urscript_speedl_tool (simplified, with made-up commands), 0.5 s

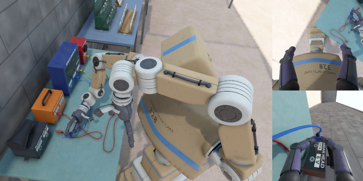R -284 951 580, -32 19 -93, -14 -98 -15, 6, tips 0 -10 145, 0 12 147. L -6 585 394, 0 100 0, -53 0 85, 126, tips 0 75 146, 0 -74 147. Base. Camera 1037, 6 71 70, 100 -8 0

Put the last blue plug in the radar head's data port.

right: speedl(in_tool([-0.079, -0.015, 0.164, -0.26, -0.53, 0.21]), a=5)
right: rq_move(255)
right: set_thumb([0.000, 0.000, 0.000])
right: set_index([0.000, 0.000, 0.000])
left: speedl(in_tool([0.000, -0.001, 0.000, 0.00, 0.00, 0.00]), a=5)
left: rq_move(0)
left: set_thumb([0.000, 0.000, 0.000])
left: set_index([0.000, 0.000, 0.000])
set_base([0.000, 0.000, 0.000])
